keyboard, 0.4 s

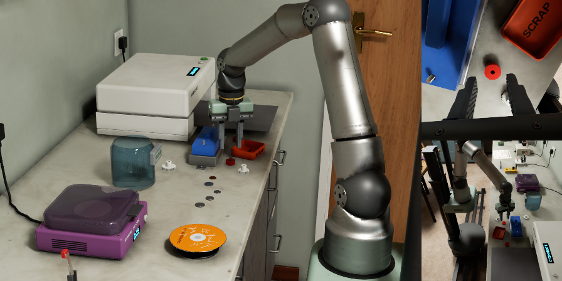R 58 690 1749, 0 100 0, 98 0 19, 36. Camera 752, 0 36 93, 100 -1 0

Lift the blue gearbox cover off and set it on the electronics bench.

> a26 r48 w30 e10 x7
